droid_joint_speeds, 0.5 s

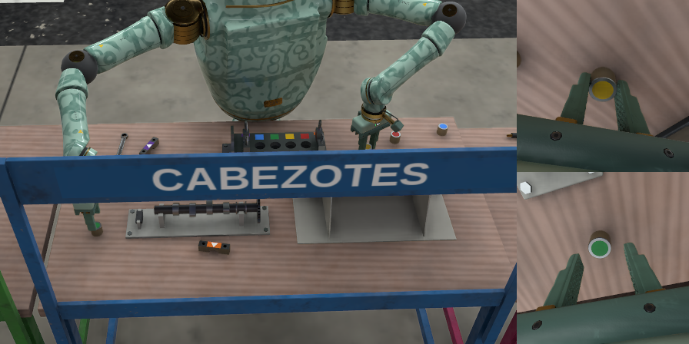R joints 78 78 -83 73 -118 94 -105, 432 -592 65, -1 0 -100, 95 -32 -1, 48. L joints 102 49 -123 124 -125 76 -111, 373 217 27, -1 0 -100, 24 -97 0, 29. Torso joints 333. Base. Camera 1639 -571 1359, -67 24 -70, 32 95 1

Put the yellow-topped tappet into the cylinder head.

[0.00, 0.00, 0.00, 0.00, 0.00, 0.00, 0.00, 0.57, 0.18, 0.01, 0.09, 0.10, 0.14, 0.17, 0.00, 0.78, 0.000, 0.000, 0.000, 0.000]
